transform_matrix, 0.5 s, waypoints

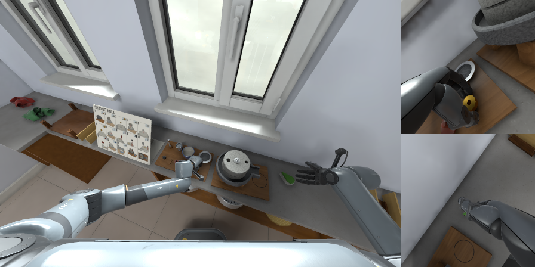R 407 -455 180, 50 64 -58, 1 -68 -73, 9, tips 71 87 86, 30 109 119, 6 116 126, -18 110 120. L 483 22 25, -1 0 -100, -92 38 1, 40, tips 17 -19 124, 26 -75 125, 6 -75 125, -13 -40 67. Base. Head 0 50. Camera 127 0 782, 64 0 -77, 0 -100 0
right matrix: 0.867 0.012 0.499 0.407 -0.359 -0.679 0.640 -0.455 0.346 -0.734 -0.584 0.180; gripper: 0.009; thumb: 0.071 0.087 0.086; index: 0.030 0.109 0.119; middle: 0.006 0.116 0.126; ring: -0.018 0.110 0.120
left matrix: -0.384 -0.923 -0.007 0.483 -0.923 0.384 0.001 0.022 0.002 0.007 -1.000 0.025; gripper: 0.040; thumb: 0.017 -0.019 0.124; index: 0.026 -0.075 0.125; middle: 0.006 -0.075 0.125; ring: -0.013 -0.040 0.067
base: 0.000 0.000 0.000
head: 0.002 0.873

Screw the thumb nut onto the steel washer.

right matrix: 0.871 0.011 0.490 0.407 -0.354 -0.678 0.645 -0.455 0.339 -0.735 -0.586 0.180; index: 0.029 0.109 0.119; ring: -0.018 0.109 0.121
left matrix: -0.384 -0.923 -0.007 0.483 -0.923 0.384 0.001 0.023 0.002 0.007 -1.000 0.026; gripper: 0.023; thumb: 0.017 -0.026 0.124; index: 0.025 -0.065 0.125; middle: 0.006 -0.065 0.125
base: 0.000 0.000 -0.001
head: 0.005 0.872
